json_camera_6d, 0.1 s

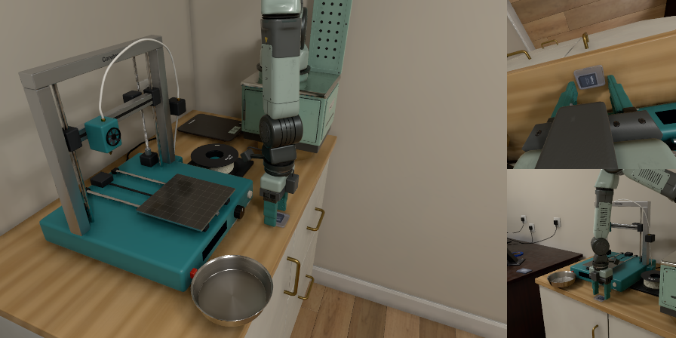R 54 107 860, -2 86 52, -42 46 -78, 56. Camera 558, 2 -85 -52
{"arm": {"position": [0.054, 0.107, 0.860], "rotation": [0.906, 0.233, -0.354, -0.423, 0.463, -0.779], "gripper": 0.056}}

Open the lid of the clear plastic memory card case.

{"arm": {"position": [0.058, 0.100, 0.854], "rotation": [0.730, 0.373, -0.572, -0.682, 0.354, -0.640], "gripper": 0.056}}
